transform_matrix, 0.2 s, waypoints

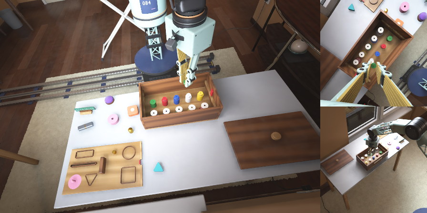R 948 85 899, 0 1 -100, -88 -48 0, 20. Camera 1353 -27 1363, -54 -2 -84, 13 99 -10
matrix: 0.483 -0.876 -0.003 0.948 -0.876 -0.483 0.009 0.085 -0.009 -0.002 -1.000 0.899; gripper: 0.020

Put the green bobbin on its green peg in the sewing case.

matrix: 0.482 -0.876 -0.004 0.949 -0.876 -0.482 -0.001 0.028 0.000 0.004 -1.000 0.896; gripper: 0.012
